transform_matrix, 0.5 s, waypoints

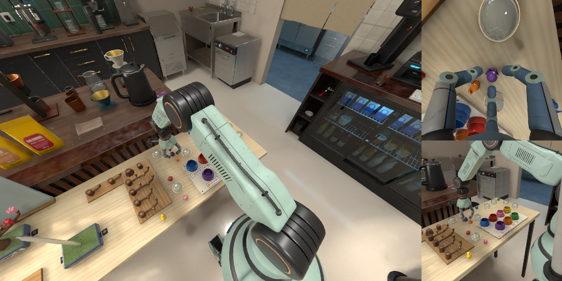R 568 98 27, 0 -1 -100, 51 -86 1, 41, tips 0 -27 146, 26 15 147, -25 15 146. Base. Camera 35 169 754, 52 -34 -78, -54 -84 0
matrix: 0.861 0.509 0.001 0.568 0.509 -0.861 -0.008 0.098 -0.003 0.007 -1.000 0.027; gripper: 0.041; thumb: 0.000 -0.027 0.146; index: 0.026 0.015 0.147; middle: -0.025 0.015 0.146
base: 0.000 0.000 0.000

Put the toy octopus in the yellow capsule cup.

matrix: 0.861 0.509 0.002 0.568 0.509 -0.861 -0.008 0.098 -0.002 0.007 -1.000 0.026; gripper: 0.026; thumb: 0.000 -0.020 0.146; index: 0.018 0.011 0.147; middle: -0.018 0.011 0.146
